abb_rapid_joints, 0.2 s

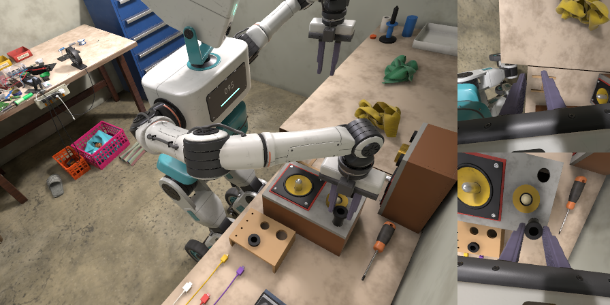R joints 115 17 -117 69 -61 82 134, 554 -121 179, 0 0 -100, 100 0 0, 36. L joints 138 67 -105 116 -60 108 -31, 335 310 297, 0 0 -100, 99 12 0, 31. Torso joints 269. Base. Camera 607 -576 853, -46 52 -72, 82 55 -12
T_ROB_R: MoveAbsJ [114.5,17.3,-116.8,69.1,-61.3,82.1,134.5], vmax, fine, tool0;
T_ROB_R: g_MoveTo 35.7;
T_ROB_L: MoveAbsJ [137.6,67.1,-104.6,116.1,-60.0,108.4,-31.5], vmax, fine, tool0;
T_ROB_L: g_MoveTo 31.3;
Set_torso [269.1];
Set_base [0.0,0.0,0.0];

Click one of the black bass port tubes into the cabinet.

T_ROB_R: MoveAbsJ [114.3,17.3,-116.8,69.1,-61.4,82.0,134.5], vmax, fine, tool0;
T_ROB_R: g_MoveTo 26.2;
